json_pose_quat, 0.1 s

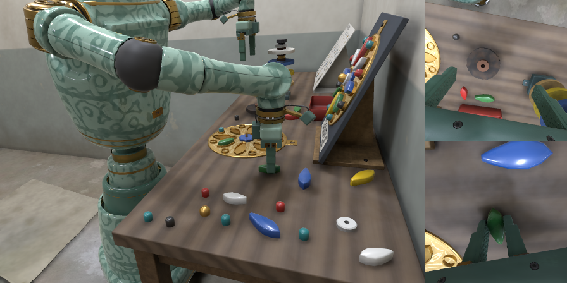R 555 -112 20, 0 -1 -100, 23 -97 1, 23. L 353 359 221, 1 0 -100, 0 100 0, 110. Base. Camera 709 -757 388, -40 82 -41, 91 40 -8
{"right": {"position": [0.555, -0.112, 0.020], "rotation": [0.005, 0.993, 0.115, 0.000], "gripper": 0.023}, "left": {"position": [0.353, 0.359, 0.221], "rotation": [0.006, 0.000, 1.000, 0.001], "gripper": 0.110}, "base": [0.000, 0.000, 0.000]}

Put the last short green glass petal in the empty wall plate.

{"right": {"position": [0.551, -0.108, 0.042], "rotation": [0.005, 0.987, 0.163, 0.000], "gripper": 0.017}}
